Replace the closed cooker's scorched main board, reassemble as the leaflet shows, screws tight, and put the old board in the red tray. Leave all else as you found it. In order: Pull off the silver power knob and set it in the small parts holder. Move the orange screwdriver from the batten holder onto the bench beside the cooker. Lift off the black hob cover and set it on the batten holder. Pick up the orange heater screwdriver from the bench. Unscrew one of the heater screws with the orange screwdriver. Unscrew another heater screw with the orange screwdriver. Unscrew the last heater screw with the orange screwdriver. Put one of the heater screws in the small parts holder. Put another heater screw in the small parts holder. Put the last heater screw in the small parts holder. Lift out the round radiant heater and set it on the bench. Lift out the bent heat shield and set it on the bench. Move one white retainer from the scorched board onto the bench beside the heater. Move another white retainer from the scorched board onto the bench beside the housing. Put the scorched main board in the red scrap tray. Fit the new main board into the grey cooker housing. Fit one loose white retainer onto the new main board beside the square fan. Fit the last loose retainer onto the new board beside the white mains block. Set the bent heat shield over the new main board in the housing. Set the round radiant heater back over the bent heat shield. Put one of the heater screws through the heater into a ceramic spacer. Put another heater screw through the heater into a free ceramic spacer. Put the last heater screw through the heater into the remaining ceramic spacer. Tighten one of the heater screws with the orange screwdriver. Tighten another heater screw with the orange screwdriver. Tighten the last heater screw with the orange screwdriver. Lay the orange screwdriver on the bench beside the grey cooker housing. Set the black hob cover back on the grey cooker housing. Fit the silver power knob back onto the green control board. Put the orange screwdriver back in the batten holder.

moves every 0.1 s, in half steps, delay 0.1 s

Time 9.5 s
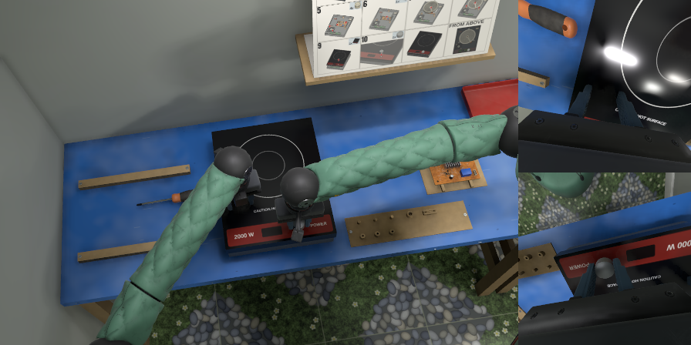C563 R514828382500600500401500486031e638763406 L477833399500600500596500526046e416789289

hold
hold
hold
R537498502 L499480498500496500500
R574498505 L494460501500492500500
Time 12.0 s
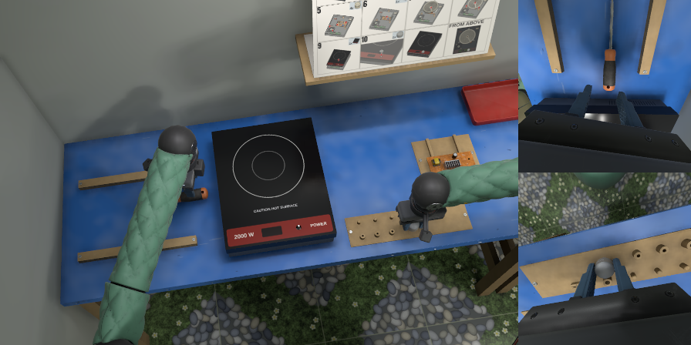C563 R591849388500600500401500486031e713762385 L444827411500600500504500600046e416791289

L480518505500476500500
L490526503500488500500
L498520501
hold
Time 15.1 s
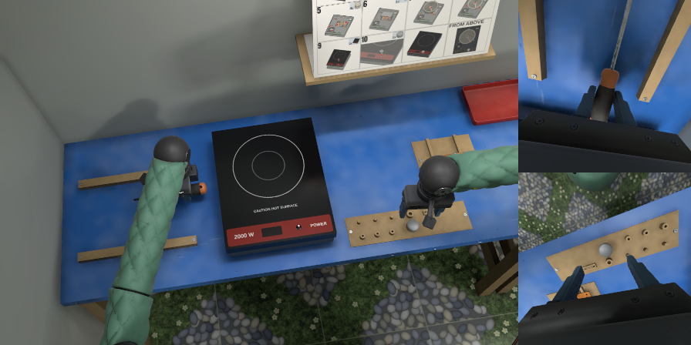C563 R592832390500600500400500500086e716754385 L439840413500600500487500599032e419795288

R513492516500538500500 L542440499500516500500
R514492518500538500500 L560456499500524500500e507490532
R515492517500538500500 L572468500500528500500
R515492517500538500500 L584482498500534500500
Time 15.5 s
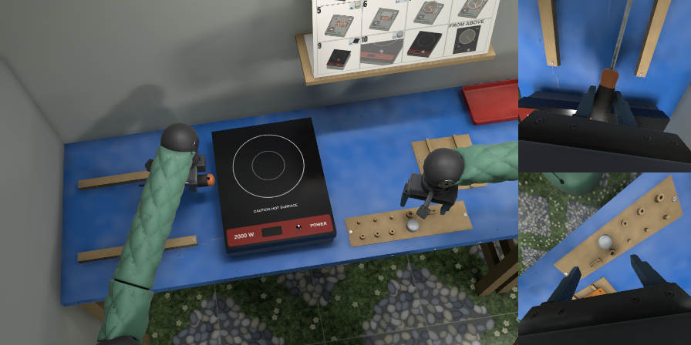C563 R595830394500600500404500528090e719754383 L448827413500600500499500600032e418792291

R514490518502538499500 L594492500500538500500
R514490518502538499500 L597496500500540500500
R513492516500538500500 L597496500500538500500
R514492518500538500500e504494500 L597496498500538500500
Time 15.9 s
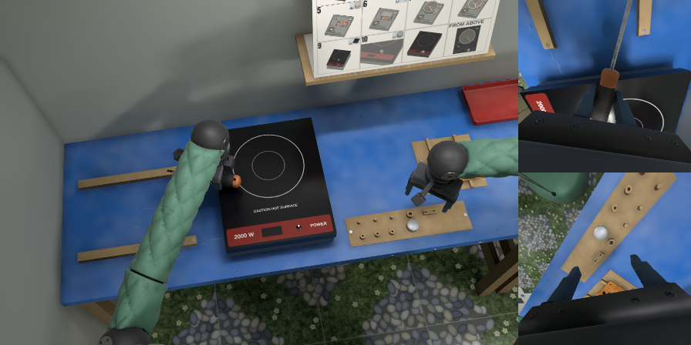C563 R598829398500600500415500553090e721754381 L466825413499600500525500597032e422793297

R514490518500536500500e504494500 L597498496499538498500
R512490519500536500500 L596496499499540498500
R513492516500538500500 L597496500500540500500e530498550
R513492516502538499500 L596496499500540500500e516474554
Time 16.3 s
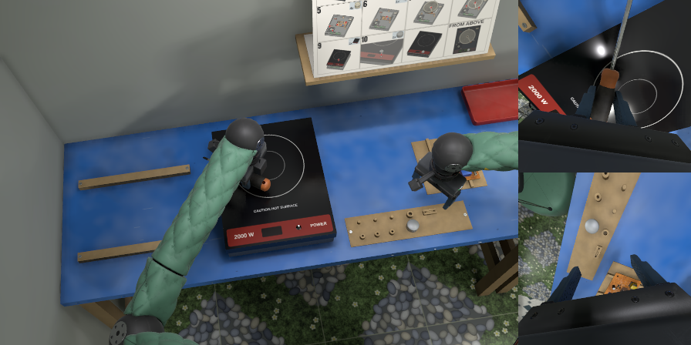C563 R600828402500600500433500574090e723753380 L486825413500600500551500586032e428796304

R513490516502538499500 L595496497500538500500e519474555
R511490517501538502500 L591496499500538500500e531492552
R511490517500538500500 L595498497499538498500e541504551
R511492517500538500500 L596496499499540498500
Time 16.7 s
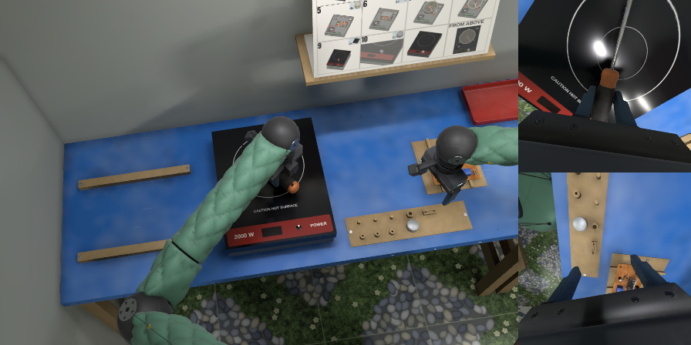C563 R603826406500600500456500590090e725753379 L506825414499600500574501568032e432792314

R510490515500536500500 L596496499502540499500
R510492511500528500500 L593498498502538499500
R506494508502522499500 L595496497500538500500
R502496504502512499500 L591496499500538500500
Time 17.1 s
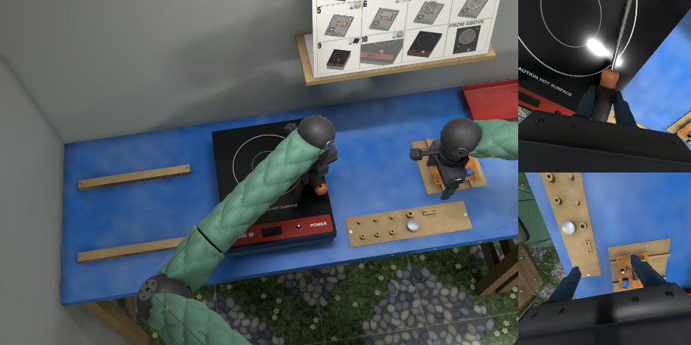C563 R605825409500600500480500598090e726753378 L527825414500600500590500544032e441793324

L591500499500538500500
L573516499502530499500
L550536497502522499500e533508521
L523562497
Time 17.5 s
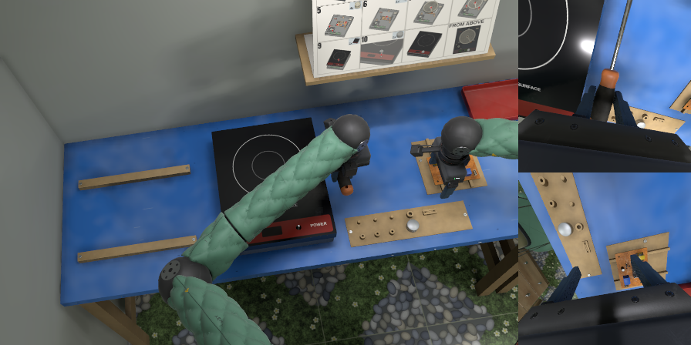C563 R606825410500600500486500599090e726753378 L545827414499600500598501519032e451794333

L508578498
L500582496
L498572496
L499552498
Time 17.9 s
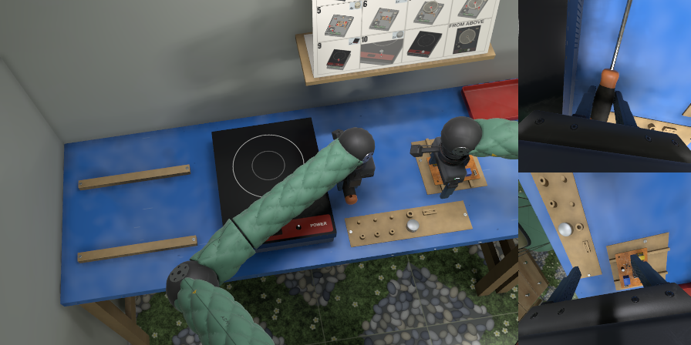C563 R606825410500600500486500599090e726754378 L549842414500600500599500515032e454799331

L499534498
L499512498
hold
L499496498500502500500
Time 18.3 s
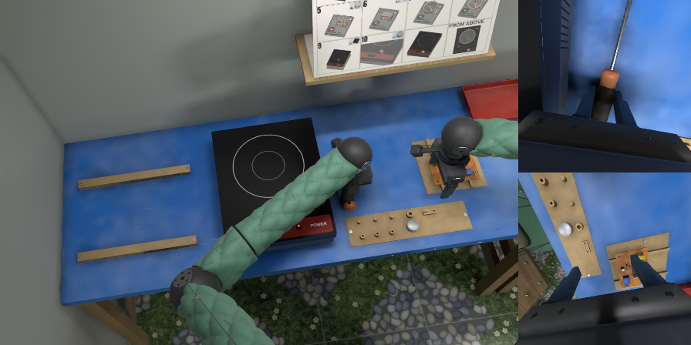C563 R606825410500600500486500599090e726754377 L549850414500600500599500515032e455802329

hold
hold
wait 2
L496496497
R496496497
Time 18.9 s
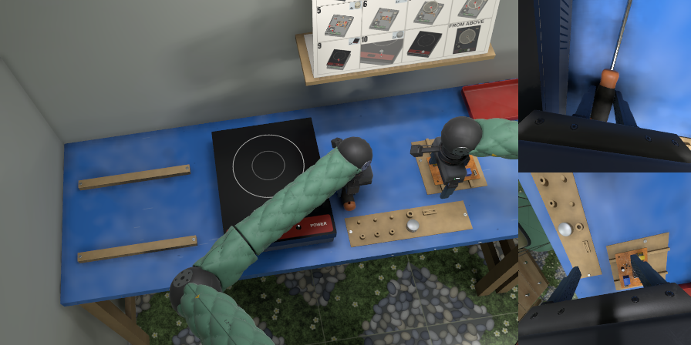C563 R606825410500600500486500599090e726754378 L549850414500600500599500514032e455802329

hold
R498498496
hold
hold
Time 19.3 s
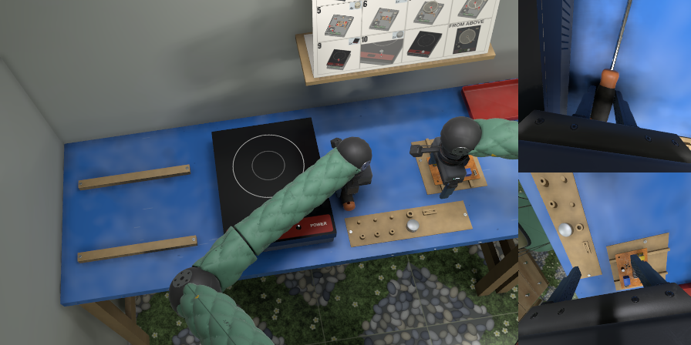C563 R606825410500600500486500599090e726754378 L548850414500600500599500514032e455802329

L499496498500500500512
hold
hold
hold
L498480496
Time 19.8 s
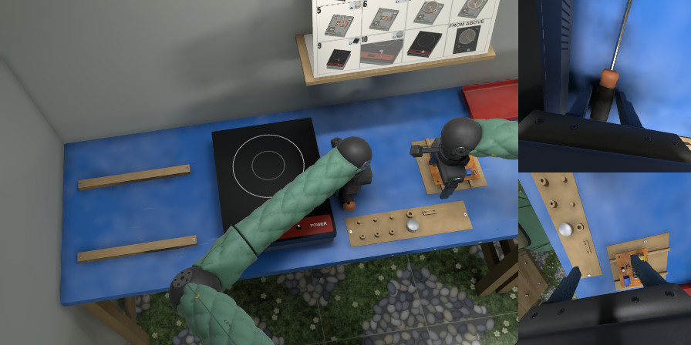C563 R606825410500600500486500599090e726754378 L548850414500600500599500514044e455802329

L498448496e497480517
L499418498e497468524
L499402498e497466526
L490410498500494500540e495472521
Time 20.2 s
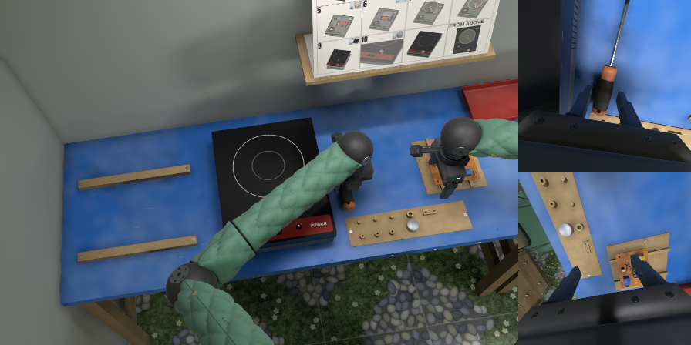C563 R606825410500600500486500599090e726754378 L548841414500600500599500514044e453798331

L474430497500486500540
L453458495500478500540
L431478497500468500531
R480496501 L421494495500462500500
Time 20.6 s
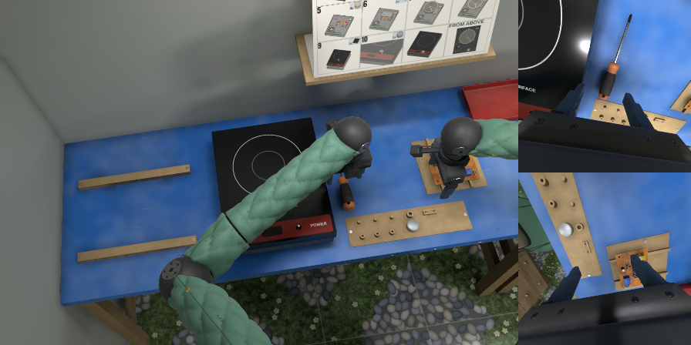C563 R606825410500600500486500599090e726754378 L543827414500600501597500523080e449794332

R451496505 L419498496500460500500
R422498510 L421498495500462500500
R403498516 L419498496500462500500e468498467
R396498517 L422498497500462500500e469496469
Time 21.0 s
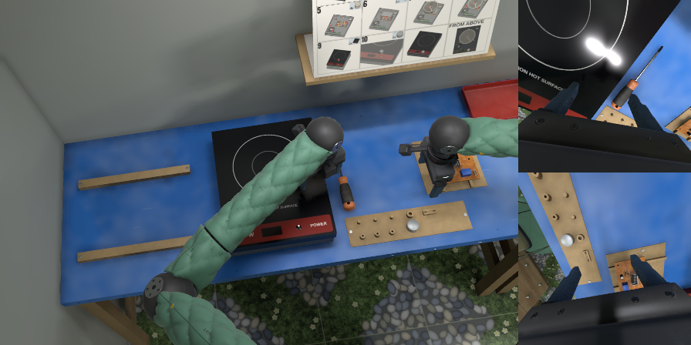C563 R597825411500600500486500599090e718756383 L527826413500600500587500549090e441795323

R394498516 L422498497500460500500
R395498515e397516550 L421496495500462500500
R394496516 L421496495500462500500
R394496516 L419496496500460500500
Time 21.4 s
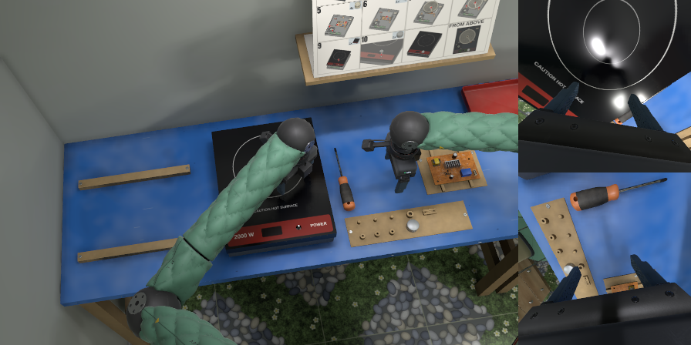C563 R575826415500600500486500599090e699760394 L511826413500600500570500571090e434794315

R395498515 L424498496500462500500
R396498517 L421496495501462502500
R401498517 L424496496501462502500
R409498515 L424496496500460500500e480492474
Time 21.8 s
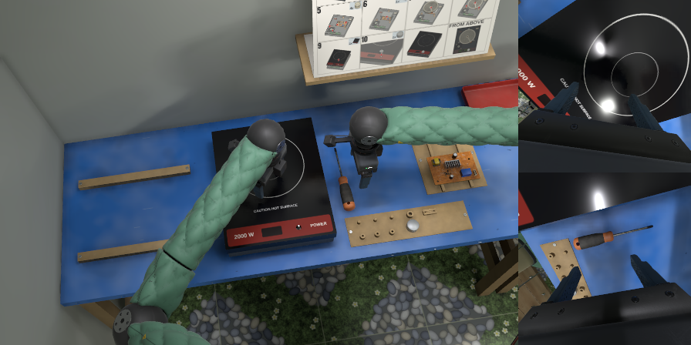C563 R553826419501600500486500599090e677763401 L494826412500600500548500588090e428794307

R429498511 L424496496500462500500
R458498506 L425494498500462500500
L427496497500462500500
R499496498 L427496497501462502500
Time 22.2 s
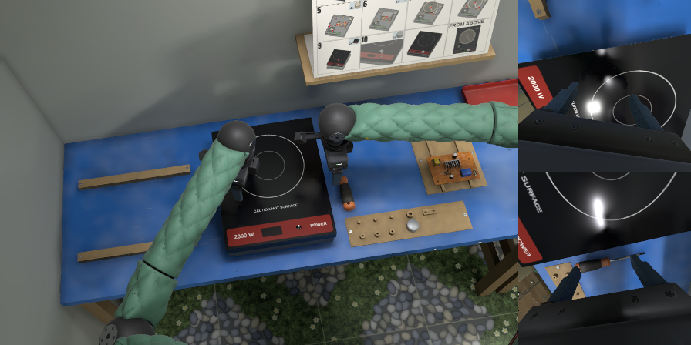C563 R537826422501600500486500599090e662764404 L477826412500600500521500598090e423792300

R504496498 L427496497501462502500
L431496497501464502500
L446498496500472500500
L467498497500484500500
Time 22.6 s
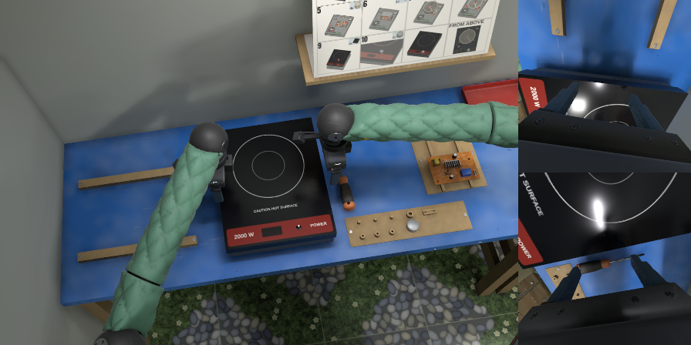C563 R537826422500600500486500599090e661764404 L462826412500600500493500600090e419791294

L486496498
L499494498501498502500
L504496498
hold
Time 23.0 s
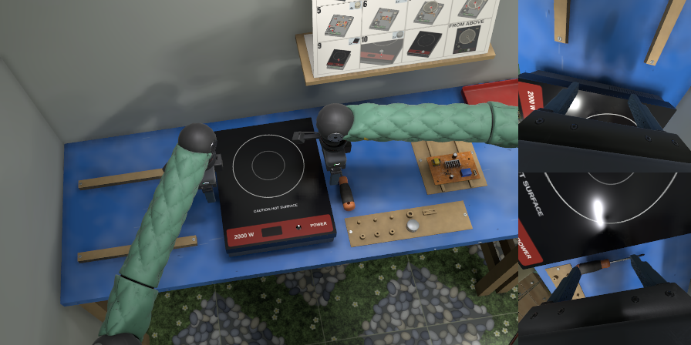C563 R536826422500600500486500599090e662764404 L457826411500600500486500599090e418791292

L502496499
hold
R504498500 L504496500
hold
L504496500
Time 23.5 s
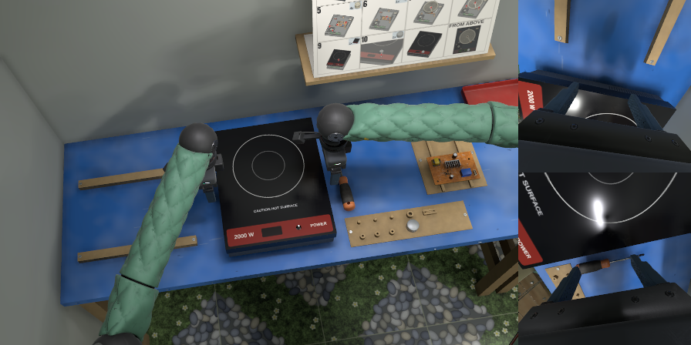C563 R537826422501600500486500599090e662764404 L457826411500600500486500599090e418791292

hold
hold
R501518497 L503518496
R501540497 L504540496e510512506
R501550497 L504550496e512514505
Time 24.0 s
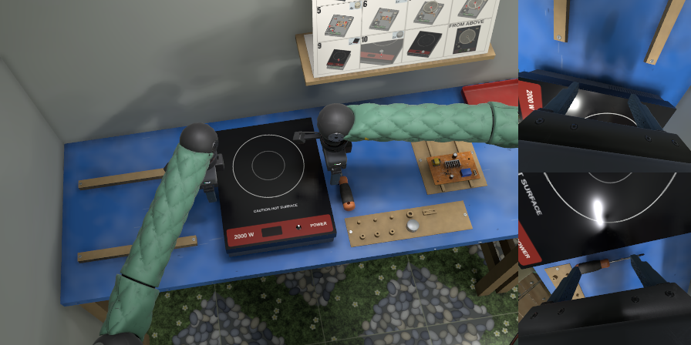C563 R537827422500600500486500599090e662764404 L457827412500600500486500599090e419792292

R502544499 L502544499
R500536500 L505536497
R499526498 L508526498
R495514498 L511512499
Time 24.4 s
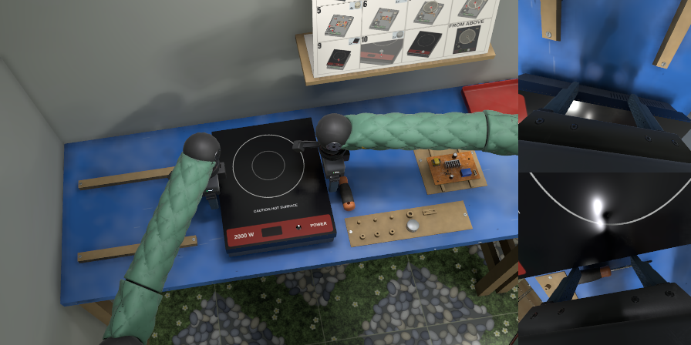C563 R536837422501600500486500599090e661769402 L458837411500600500486500599090e420794291

R492504497 L512502501
R489498496 L514496502
R488496495 L516496501
hold
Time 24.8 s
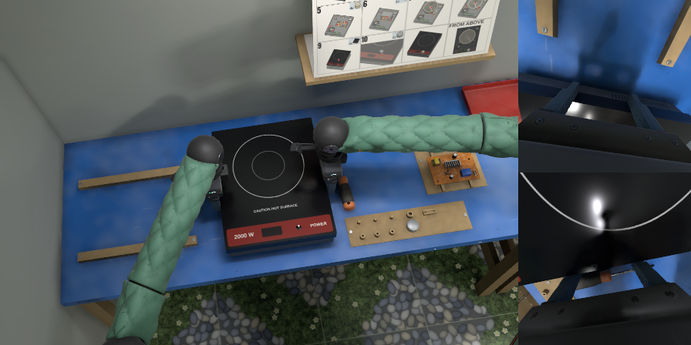C563 R535840422501600500486500599090e659770402 L459839411499600500486500599090e421795291

L517496503499498498500
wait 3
R488490495 L516488501
R488478495 L516478501
R487456493 L518456500
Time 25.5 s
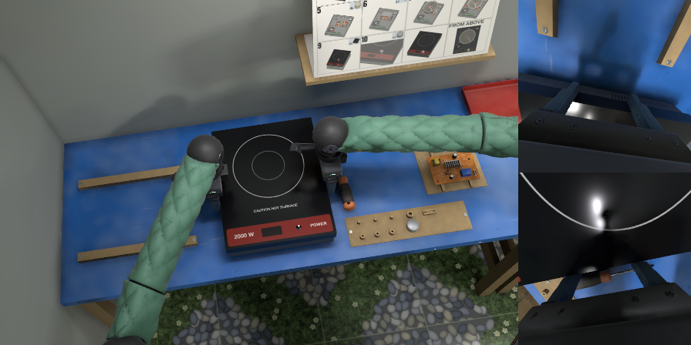C563 R535840422501600500486500599090e659770402 L459839411499600500486500599090e421796291

R487436493 L518438500
R486426494 L515428499
R479428490 L508430498
R453446488 L484448495e490478512
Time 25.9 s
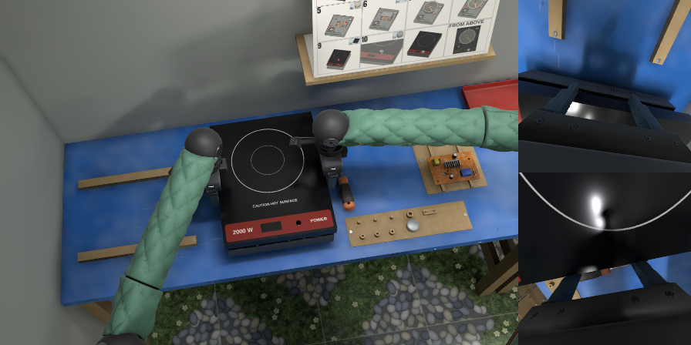C563 R535831422501600500486500599090e659766404 L459830411499600500486500599090e419793292

R427466485 L456468493
R405482481 L435486490
R395490479 L425492489501500497500
R394492477 L424494487
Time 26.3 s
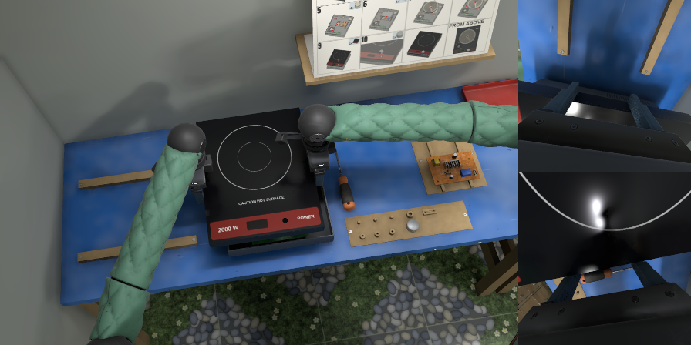C563 R524824420502600500486500599090e649764405 L448824410499600500486500599090e415788289

R395490479 L425494484
R398490480 L427492485
R397490478 L426492486
R394492477 L424494487e488482495
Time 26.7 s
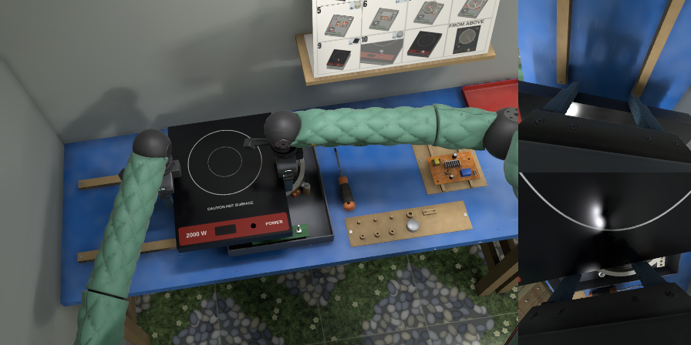C563 R505825417502600500486500599090e630764405 L428825407499600500486500599090e410784282

R395492479502500504500 L424494487
R395490479 L424494487
R393490478 L422492488
R397490478 L427494488
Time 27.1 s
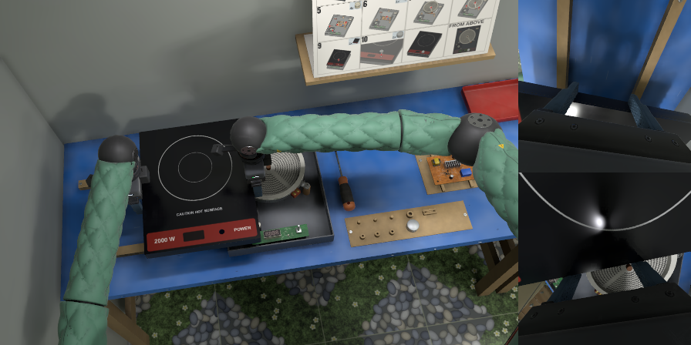C563 R485826414502600500486501599090e610764402 L408825404499600500486500599090e406779276

R394490477 L424492487
R394490477502500504500 L424494487
R396490476 L425494489
R399492477 L429496489499500498500e502490521
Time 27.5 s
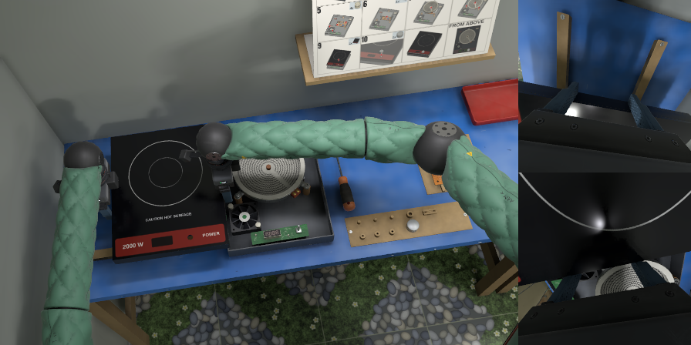C563 R465827411502600500486501599090e591762396 L389826401499600500486500599090e404775274

R406498478 L434500489
R423510481 L451512491
R443522484 L472526494
R465538489 L495540498
